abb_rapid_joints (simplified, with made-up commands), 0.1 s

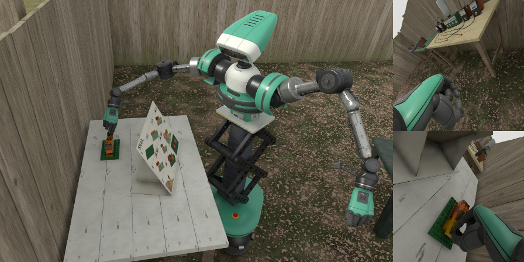R joints 67 62 -68 65 112 -51 -78, 596 -419 73, 22 -13 -97, 50 86 0, 3, tips 15 33 124, 16 58 125, 7 45 63, -10 43 56, -22 42 51. L joints 3 131 -72 86 43 30 90, 254 735 173, -1 0 -100, -90 -43 1, 0, tips 17 -37 106, 18 -57 108, 6 -43 74, -10 -40 66, -21 -39 59. Torso joints 232. Base. Camera 1157 872 1001, -57 -61 -55, -75 65 5
T_ROB_R: MoveAbsJ [66.6,62.3,-67.9,64.7,111.8,-51.0,-78.5], v10, fine, tool0;
T_ROB_R: g_MoveTo 3.5;
T_ROB_R: Set_thumb [15.4,33.1,124.1];
T_ROB_R: Set_index [16.1,58.0,125.3];
T_ROB_R: Set_middle [6.8,45.2,62.9];
T_ROB_R: Set_ring [-9.7,42.8,56.1];
T_ROB_R: Set_little [-22.0,42.0,50.7];
T_ROB_L: MoveAbsJ [3.2,130.7,-72.0,85.8,42.8,29.9,90.5], v10, fine, tool0;
T_ROB_L: g_MoveTo 0.0;
T_ROB_L: Set_thumb [17.1,-36.7,105.9];
T_ROB_L: Set_index [18.4,-57.3,108.0];
T_ROB_L: Set_middle [6.4,-43.4,74.2];
T_ROB_L: Set_ring [-9.7,-40.1,65.8];
T_ROB_L: Set_little [-21.4,-39.0,59.4];
Set_torso [231.6];
Set_base [0.0,0.0,0.0];

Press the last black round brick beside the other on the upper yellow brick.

T_ROB_R: MoveAbsJ [66.7,62.5,-67.9,65.0,111.6,-51.1,-78.1], v20, fine, tool0;
T_ROB_R: g_MoveTo 0.2;
T_ROB_R: Set_thumb [17.0,49.2,119.1];
T_ROB_R: Set_index [18.6,42.2,119.0];
T_ROB_R: Set_ring [-9.9,42.2,56.0];
T_ROB_R: Set_little [-21.3,41.2,51.3];
T_ROB_L: MoveAbsJ [3.3,130.8,-72.0,85.8,42.8,29.9,90.5], v10, fine, tool0;
T_ROB_L: g_MoveTo 0.3;
T_ROB_L: Set_thumb [17.1,-37.4,105.5];
T_ROB_L: Set_index [18.2,-57.8,108.1];
T_ROB_L: Set_middle [6.3,-43.5,74.7];
T_ROB_L: Set_little [-21.1,-39.3,59.3];
